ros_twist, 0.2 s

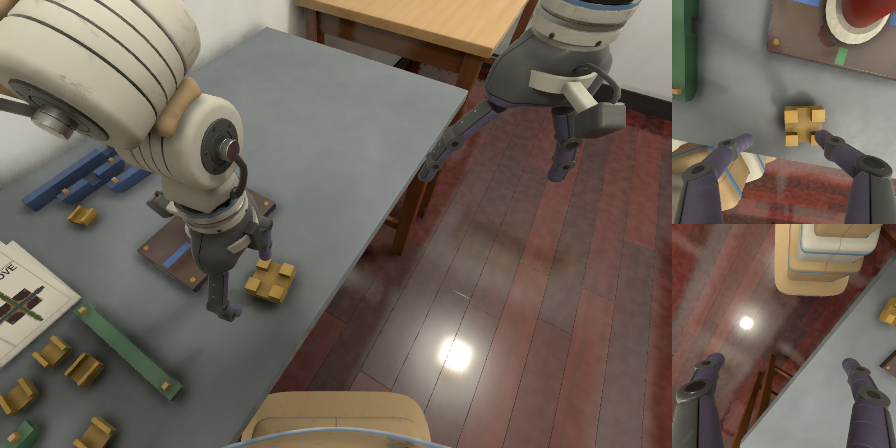R 370 -177 202, 0 0 -100, 0 100 0, 126, tips 0 -74 146, 0 74 147. L 296 113 77, 0 0 -100, 95 -31 -1, 68, tips 0 42 146, 0 -42 147. Base. Head 0 54. Camera 109 0 467, 58 0 -82, 0 -100 0

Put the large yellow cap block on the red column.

right_twist: {linear: {x: 0.001, y: -0.002, z: -0.001}, angular: {x: 0.00, y: 0.00, z: 0.00}}
right_gripper: {position: 0.126}
right_thumb: {thumb_x: 0.000, thumb_y: 0.000, thumb_z: 0.000}
right_index: {index_x: 0.000, index_y: 0.000, index_z: 0.000}
left_twist: {linear: {x: 0.080, y: -0.050, z: -0.006}, angular: {x: 0.00, y: 0.00, z: 0.00}}
left_gripper: {position: 0.068}
left_thumb: {thumb_x: 0.000, thumb_y: 0.000, thumb_z: 0.000}
left_index: {index_x: 0.000, index_y: 0.000, index_z: 0.000}
cmd_vel: {linear: {x: 0.000, y: 0.000}, angular: {z: 0.00}}
head: {pan: 0.00, tilt: 0.00}
